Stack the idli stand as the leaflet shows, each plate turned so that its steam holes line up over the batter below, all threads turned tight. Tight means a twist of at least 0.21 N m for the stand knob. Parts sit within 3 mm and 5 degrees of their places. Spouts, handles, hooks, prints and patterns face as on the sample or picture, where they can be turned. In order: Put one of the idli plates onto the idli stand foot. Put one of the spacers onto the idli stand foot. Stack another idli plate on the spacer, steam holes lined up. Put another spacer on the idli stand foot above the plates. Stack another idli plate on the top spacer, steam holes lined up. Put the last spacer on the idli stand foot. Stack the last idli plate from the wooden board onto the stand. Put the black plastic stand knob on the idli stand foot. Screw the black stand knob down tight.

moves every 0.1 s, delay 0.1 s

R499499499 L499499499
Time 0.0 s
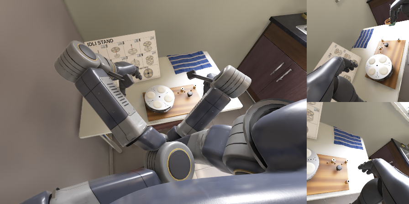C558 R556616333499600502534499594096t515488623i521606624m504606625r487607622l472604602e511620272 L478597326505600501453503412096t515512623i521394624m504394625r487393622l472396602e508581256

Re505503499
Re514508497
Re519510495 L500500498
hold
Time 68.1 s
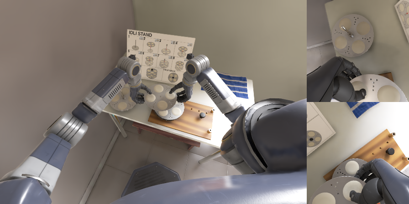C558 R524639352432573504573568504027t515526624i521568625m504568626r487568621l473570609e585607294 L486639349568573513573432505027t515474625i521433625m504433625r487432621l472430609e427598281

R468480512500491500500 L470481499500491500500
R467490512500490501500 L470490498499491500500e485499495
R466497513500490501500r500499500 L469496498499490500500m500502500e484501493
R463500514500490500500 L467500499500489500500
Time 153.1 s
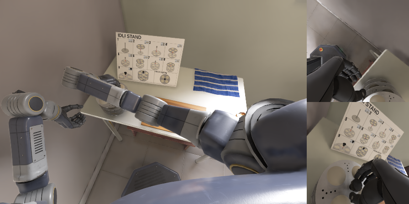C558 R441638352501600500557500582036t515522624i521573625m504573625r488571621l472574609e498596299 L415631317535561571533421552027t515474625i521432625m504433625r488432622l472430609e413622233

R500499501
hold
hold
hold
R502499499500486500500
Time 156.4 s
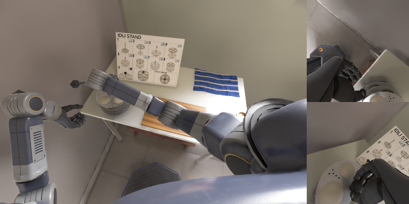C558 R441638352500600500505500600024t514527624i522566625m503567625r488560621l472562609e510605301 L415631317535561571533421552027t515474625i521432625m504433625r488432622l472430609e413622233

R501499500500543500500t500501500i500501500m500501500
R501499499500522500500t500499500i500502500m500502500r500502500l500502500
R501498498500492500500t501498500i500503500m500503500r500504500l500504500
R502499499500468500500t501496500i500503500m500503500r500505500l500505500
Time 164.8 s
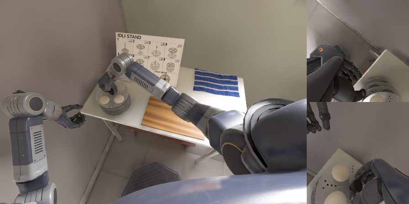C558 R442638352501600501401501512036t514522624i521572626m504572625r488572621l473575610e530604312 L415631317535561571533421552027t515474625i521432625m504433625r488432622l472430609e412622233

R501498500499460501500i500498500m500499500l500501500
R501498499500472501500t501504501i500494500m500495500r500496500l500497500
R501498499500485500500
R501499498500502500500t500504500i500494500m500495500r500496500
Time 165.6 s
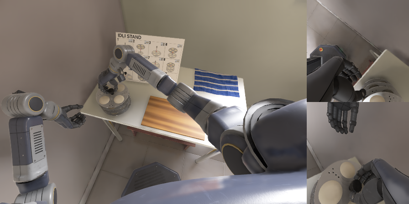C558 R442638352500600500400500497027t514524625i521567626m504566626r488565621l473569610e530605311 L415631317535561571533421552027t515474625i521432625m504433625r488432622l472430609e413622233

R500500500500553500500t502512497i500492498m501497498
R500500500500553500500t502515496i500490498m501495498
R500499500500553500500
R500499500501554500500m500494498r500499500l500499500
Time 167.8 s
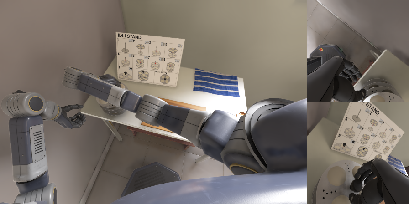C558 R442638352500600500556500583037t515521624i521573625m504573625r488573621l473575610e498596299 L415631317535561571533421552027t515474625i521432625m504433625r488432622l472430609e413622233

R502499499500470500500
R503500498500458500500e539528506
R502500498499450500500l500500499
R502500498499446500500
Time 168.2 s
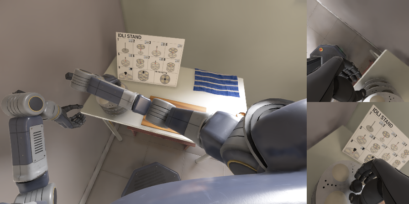C558 R442638352500600500511500599037t515521624i521573625m504573625r488573621l473575610e514608301 L415631317535561571533421552027t515474625i521432625m504433625r488432622l472430609e413622233

R502499498500446500500
R502499498500446500500
R502500499500446500500
R502500500500447501500e520494515
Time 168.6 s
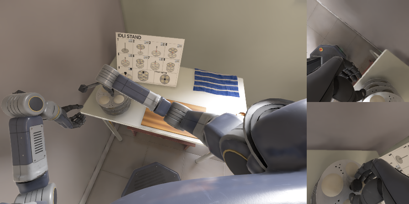C558 R442638351501600500436501576037t515521624i521573625m504573625r488573621l472575609e528613302 L415631317535561571533421552027t515474625i521432625m504433625r488432622l472430609e413622233

R503499500499447501500
R503499501499448500500
R502499501499449500500
R501498500499454501500
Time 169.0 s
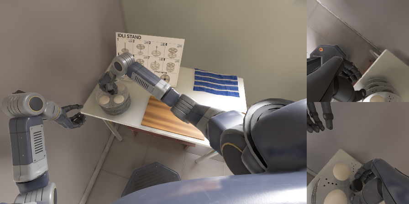C558 R443638352501600500400501508037t515521624i521573625m504573625r488573621l472575609e529605311 L414631317535561571533421552027t515474625i521432625m504433625r488432622l472430609e412622233

R501498500500462501500t500503500i500498500m500497500r500498500l500497500
R501498499500475501500t500505500i500496500m500495500r500496500l500494500
R501499499500488500500t500505500i500496500m500495500r500496500
R501499499500506500500t500505500i500496500m500495500r500496500l500495500
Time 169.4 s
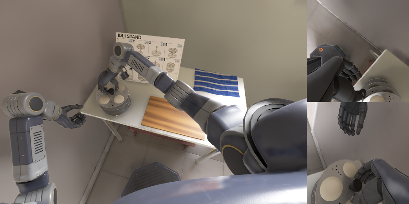C558 R443638352500600500408500461030t515524624i521570625m504569625r488570621l472571609e523596316 L415631317535561571533421552027t515474625i521432625m504433625r488432622l472430609e413622232

R501499499500524500500t500505500i500496500m500495500r500496500l500495500
R502500499500539500500t500500499i500496500m500500499r500496500l500495500
R501500498500548500500t501504499i499499500m500498499r500495500
R500500498501552500500t502509498i499496499m500496499
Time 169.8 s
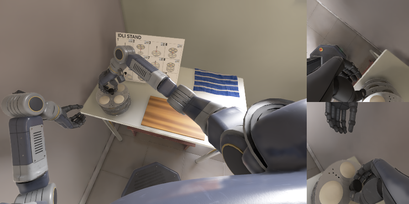C558 R443638352501600500400501501027t514526624i522567626m504568626r488565621l472565609e530607310 L415631317535561571533421552027t515474625i521432625m504433625r488432622l472430609e413622233

R500500500501553500500t502514496i499494498m500494498
R500500500500553500500m500493498
R500500500500553500500t501513497i500493498l500499500
R500500501500554500500m501493498
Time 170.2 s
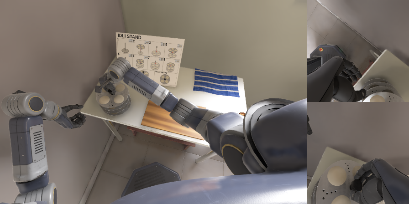C558 R442638352501600500430501572024t515529624i521567625m503568626r488562621l472564609e527612302 L415631317535561571533421552027t515474625i521432625m504433625r488432622l472430609e413622233

R501500501501555500500e467490498
R501500501501556500500
R501500501501556500500
R501499501500551500500t500506498i499496499m500496499
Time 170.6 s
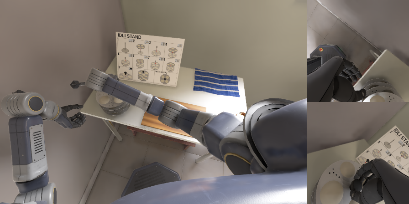C558 R442638352500600500505500600024t515528624i522567625m504568626r488562621l472563609e511605301 L415630317535561571533421552027t515474625i521432625m504433625r488432622l472430609e413622233

R502499500500542501500t500501500i500501500m500501500
R502499499501529500500t500499500i500502500m500502500r500502500l500502500
R502499499501513500500t500498500i500503500m500503500r500503500l500503500
Rt500497500i500504500m500504500r500505500l500505500
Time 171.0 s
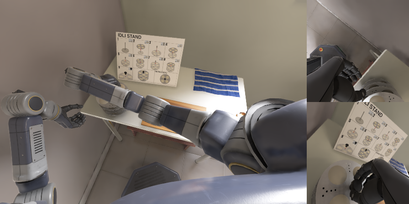C558 R442638352501600500556499583028t515527624i522569625m504570626r488563621l472564609e499596299 L415631317535561571533421552027t515474625i521432625m504433625r488432622l472430609e413622233

Rt500496500r500504500l500504500
Rt500496500i500501500r500505500l500505500
Rr500506500l500506500
Rm500500499l500505500
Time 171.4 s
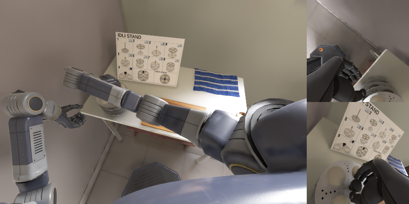C558 R442638352500600501556499583035t515523624i522572625m504573626r488569621l472570609e499596299 L415630317535561571533421552027t515474625i521432625m504433625r488432622l472430609e412622233

R500499500i499500500m500499499
Rl500502500
hold
hold
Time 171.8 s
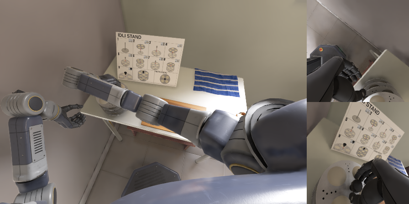C558 R442638353500600501556499583035t515522624i521572625m504572625r488573621l472575609e499596299 L415630317535561571533421552027t515474625i521432625m504433625r488432622l472430609e413622233

R502500499500487500500
R502500499500472500500
R502500498499461500500e537526506
R502499498499453500500
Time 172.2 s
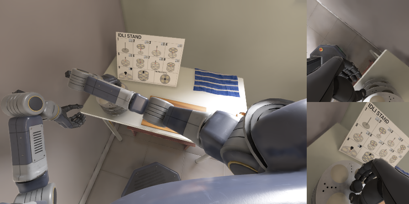C558 R442638352500600500523500597035t515522624i521572625m504572625r488573621l472575609e509604301 L415631317535561571533421552027t515474625i521432625m504433625r488432622l472430609e413622233

R502500498500450500500
R502500498500450500500
R501499499500457500500
R501498499500466500500t500504500i500497500m500496500r500496500l500495500
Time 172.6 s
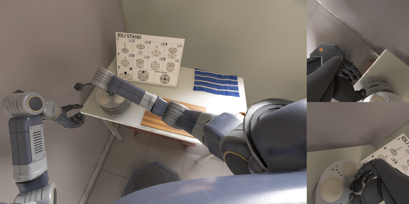C558 R442638352501600500454500589035t515522624i521572625m504572625r488573621l472575609e524612302 L415630317535561571533421552027t515474625i521432625m504433625r488432622l472430609e412622233

R501499499500479500500t500505500i500496500l500494500
Ri500496500m500496500r500496500l500494500
R501500500500510501500t500504500i500496500m500496500r500496500l501495500
R501499500500526501500t500499500i500496500m500496500r500496500l501495500e488496499
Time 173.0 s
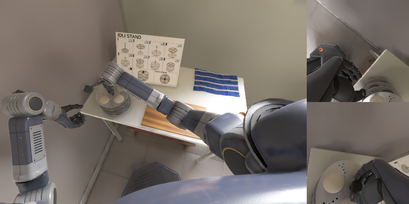C558 R442638352500600500443500582027t515525624i521567625m504568625r488568621l472568609e526612302 L415630317535561571533421552027t515474625i521432625m504433625r488432622l472430609e412622233

R500500500500540500500i500496500m500500501r500496500l500495500
R500500500500549499500t501504499i500499499m500499499r500496500l500498500
R501500500500552500500t501511498i500498499m500498499
R501500500501552500500t501512498i500496499m500497499
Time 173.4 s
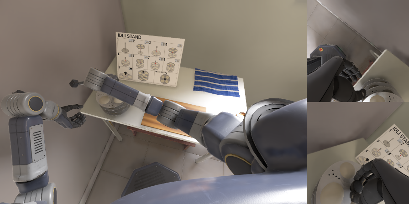C558 R441638352500600499507501600025t515527624i521566625m504568625r488563621l473564609e512607301 L415631317535561571533421552027t515474625i521432625m504433625r488432622l472430609e413622233

R502499500501545500500t501507498i500498499m500498499r499502500l500503501
R502499500501535500500t500499500i500503500m500502500r499507500l500507501
R502499499500520500500t500494500i500506500m500503499r500510500l500510500
Rt500493501m500503500
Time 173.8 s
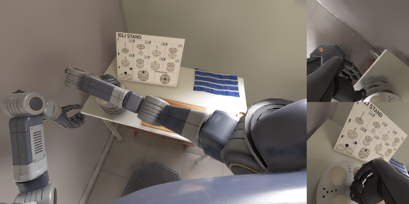C558 R442638352500600500556499583029t515526624i521569625m504571625r487569621l473571610e499596299 L415631317535561571533421552027t515474625i521432625m504433625r488432622l472430609e413622233

Rm500502500
Rt500498500
R501499500500497500500
R501499500500486500500
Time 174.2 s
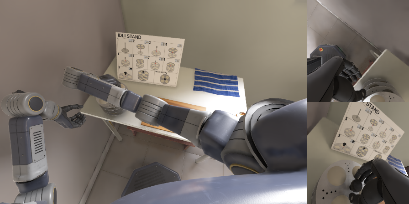C558 R441638352500600500555500583036t515521624i522572625m504572625r488573621l472575609e499596299 L415631317535561571533421552027t515474625i521432625m504433625r488432622l472430609e413622233

R501499499500472500500e527521506
R502500499500459500500
R503500498500450500500
R503499498499446500500
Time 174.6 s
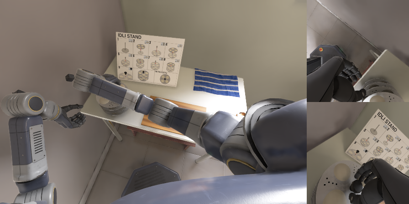C558 R442638352501600500502500600036t515521624i522572625m504572625r488573621l472575609e514607301 L415631317535561571533421552027t515474625i521432625m504433625r488432622l472430609e413622233

R502499498499445500500
R502499498500446500500e535509507
R502499499500446501500
R502499500500447501500
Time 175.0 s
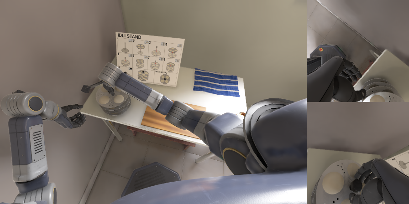C558 R442638352501600500428501569036t515521624i522572625m504572625r488573621l472575609e528612304 L415630317535561571533421552027t515474625i521432625m504433625r488432622l472430609e412622233

R502498500500448501500
R502498500499448500500
R502498501499448500500
R502498501499454500500
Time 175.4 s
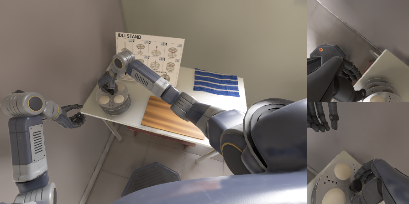C558 R443638352501600501400501499036t515521624i522572625m504572625r488573621l472575609e529604312 L415630317535561571533421552027t515474625i521432625m504433625r488432622l472430609e412622233

R501498500499462501500t500502500i499498500m500497500r500498500l500497500
R501498499500475501500t500505500i499496500m500495500r500495500l500495500
R501499499500487500500i500496500m500495500l500495500
R502499499500498500500t500504500i500496500m500495500r500496500l500495500
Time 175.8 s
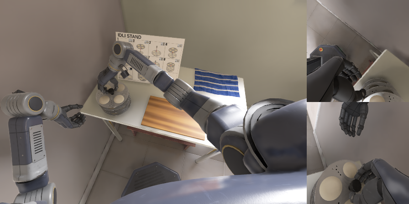C558 R443637352500600500409500460028t515525624i521569625m504568625r488569621l472570609e523596316 L415630317535561571533421552027t515474625i521432625m504433625r488432622l472430609e413622233

R502499499500506500500t500504500i500496500m500495500r500496500l500495500
R501500499500513500500t500499500i500496500m500499500r500496500l500495500
R501500499500520500500t501509498i500496499m500497499r500495500
R501500499500531500500t503523493i500490497m500494497
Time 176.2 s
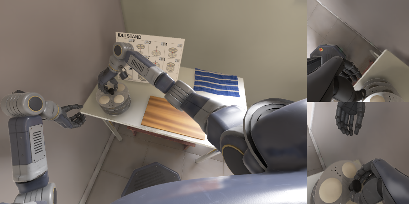C558 R443637352500600500403500477026t515526624i521566625m504567626r488564621l472565609e526600314 L415630317535561571533421552027t515474625i521432625m504433625r488432622l472430609e413622233

R501501499501541500500t503526492i499490497m500493497
R500500499501545500500t503525491i499488496m501492497
R500500499500546500500t503527490i499486496m501491497
R499501499500544500500t503529488i499483494m501489496
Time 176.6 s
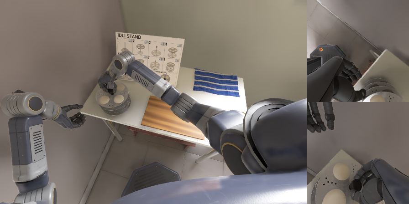C558 R442637352501600500408500540023t515529624i521567625m504567625r488562621l472564609e531610307 L414630317535561571533421552027t515474625i521432625m504433625r488432622l472430609e412622233

R499501500500540501500t504530487
R500501500500533500500i499483494e491502494
R500502500500525500500
R500502500500521500500
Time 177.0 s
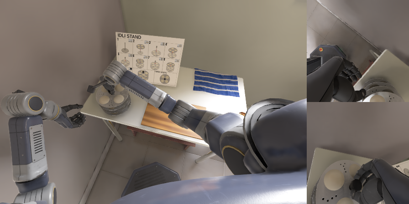C558 R442638352500600500438500579022t515529624i522566625m504567625r488562621l472564609e528612303 L414630317535561571533421552027t515474625i521432625m504433625r488432622l472430609e412622233

R500503500500520500500
R500503500500519499500
R500504500499519499500
R500504500499519500500
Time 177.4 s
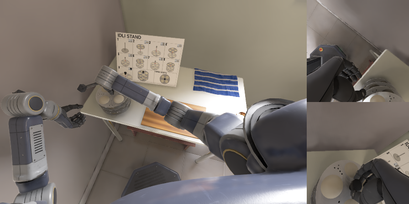C558 R442638352500600501464499593022t515529623i522566625m504567625r488562621l472564609e522611302 L414631317535561571533421552027t515474625i521432625m504433625r488432622l472430609e412622233

R501505500499519500500
R501505500499519499500
R501506500499519499500
R501506500499519499500
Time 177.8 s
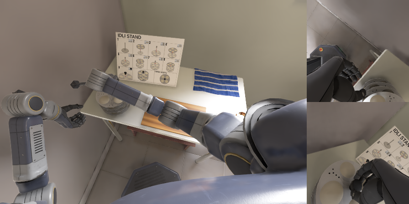C558 R441638353499600501491499600022t514529623i522566625m504567625r488562621l472564609e516609302 L414631317535561571533421552027t515474625i521432625m504433625r488432622l472430609e412622234

R501506500499519499500
R501506500499519499500
R501506500499519500500
R501506500499518500500
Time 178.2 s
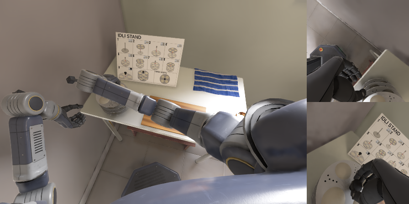C558 R441638353500600501520499598022t514529623i522566625m504567625r488562621l472564609e509605301 L414631317535561571533421552027t515474625i521432625m504433625r488432622l472430609e412622234

R502506500499515499500t506530488
R502506500499510499500
hold
hold
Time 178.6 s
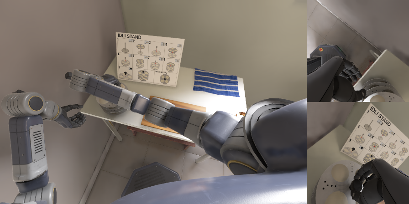C558 R441638353500600501534499594022t514529623i522566625m504567625r488562621l472564609e505602301 L414631317535561571533421552027t515474625i521432625m504433625r488432622l472430609e412622234

R502505500t506526490i499486495m501490496
R501503500t502511497i499494499m500496499
R501501500t499500500i500501500m500501500
R501499499t500499500i500502500m500502500r500502500l500502500
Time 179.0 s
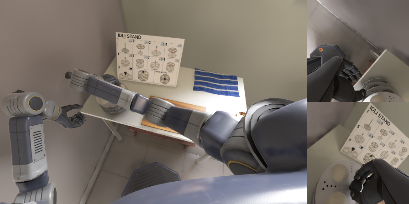C558 R441638353500600501534499594024t514528624i521567625m504567625r488562621l472564609e505602301 L414631317535561571533421552027t515474625i521432625m504433625r488432622l472430609e412622233

R501499499499500500500t500498500i500503500m500503500r500504500l500504500
R501499499499498500500t500497500i500504500m500504500r500505500l500505500
R501499499500487500500t501493500i500506500m500505500r500510500l500510500e512505504
R502499499500474500500i500503500
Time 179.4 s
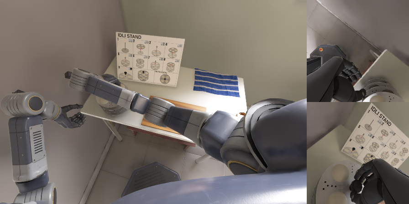C558 R441638352500600501527499596033t514524624i522571625m504572625r488568621l472570609e508603301 L415631317535561571533421552027t515474625i521432625m504433625r488432622l472430609e413622233

R502500498499463500500t501496501
R502500498499455500500t500499501
R502500499500452500500
R502500499500451500500e533509506
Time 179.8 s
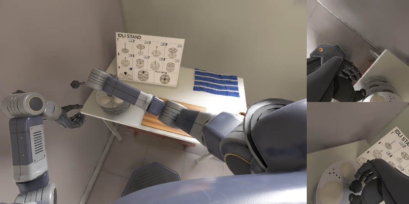C558 R441638352501600500465500594039t515520625i522573625m504574625r488573621l472576609e522611302 L415631317535561571533421552027t515474625i521432625m504433625r488432622l472430609e413622233

R502499499500451500500i500501501
R502499499500451500500
R502500499500451500500
R502500500499451500500
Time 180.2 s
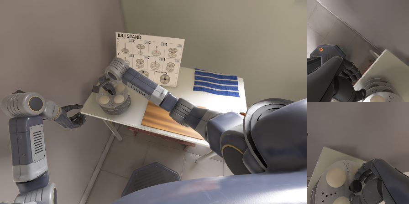C558 R442638352501600501411501546039t515520625i522574626m504574625r488573621l472576609e531610306 L415631317535561571533421552027t515474625i521432625m504433625r488432622l472430609e412622233

R502499500499451500500
R502499500499452501500
R502499500499458501500
R501498500500467501500t500505500i499494500m500496500r500496500l500496500
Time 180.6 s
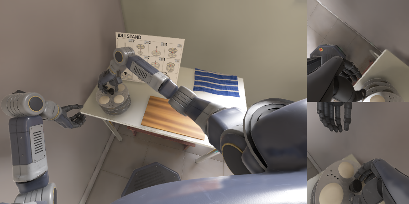C558 R442638352500600500402500478039t515520625i522574626m504574625r488573621l472576609e527600314 L415631317535561571533421552027t515474625i521432625m504433625r488432622l472430609e413622233

R501498499500479500500t500506500i499493500m500495500l500495500
R501499499500489500500t500506500i500493500m500495500r500495500l500495500
Rt500505500i500493500m500495500r500495500l500495500
Rt500500499i500498500m500495500l500495500
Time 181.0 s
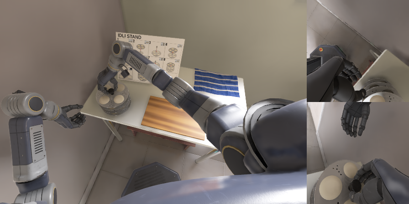C558 R442638352500600500409500458027t515525625i521567626m504568625r488568621l472570609e522595317 L415631317535561571533421552027t515474625i521432625m504433625r488432622l472430609e413622233

R502500499500504500500i500498499m500495500r500496500l500495500
R502500499500509500500m500495500r500496500l500495500
R502500499500515500500t501508499i500493498m500499499r500493500l501494500
R502500499500522500500t502521495i499487497m501496498
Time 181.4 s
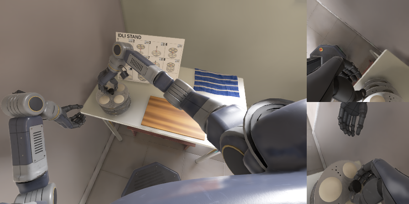C558 R442638352500600500404500470026t515525624i521566626m504565626r488562621l472563609e525598315 L415631317535561571533421552027t515474625i521432625m504433625r488432622l472430609e413622233

R501500499501532500500t504533489i499481494m501492496
R501501499501541500500t505535486i499479493m501490496l500499500
R500501499500543500500t504531488i499480493
R500501499500540500500t505533486i498478492m500488495l500499500e505514488
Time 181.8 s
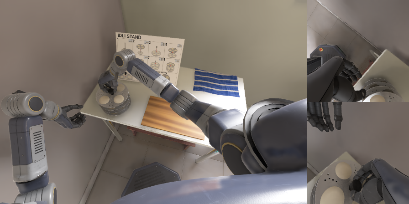C558 R442638352500600500403500525022t514528624i522565626m504566625r488558621l473561609e531608309 L415631317535561571533421552027t515474625i521432625m504433625r488432622l472430609e412622233

R499502499500532500500
R500502499500524500500
R500503500500520500500t506533487
R500503500500519500500
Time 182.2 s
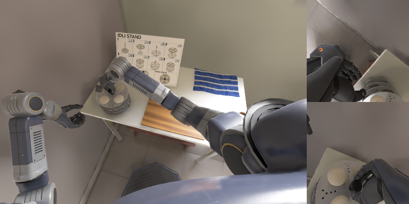C558 R442638352499600500421499561022t513528624i520565626m503565625r488558621l473560609e530611305 L415631317535561571533421552027t515474625i521432625m504433625r488432622l472430609e412622233

R500504499500519499500
R500505500500519499500
R500505500500519499500
R500505500500520499500
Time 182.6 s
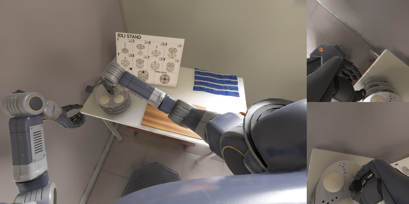C558 R441638352500600501441499581022t513528624i520565626m503565625r488558621l473560609e527612304 L414631317535561571533421552027t515474625i521432625m504433625r488432622l472430609e412622233

R501506500499520499500
R501507500499519500500
R501507500500519499500t508533486
R501507499500519499500
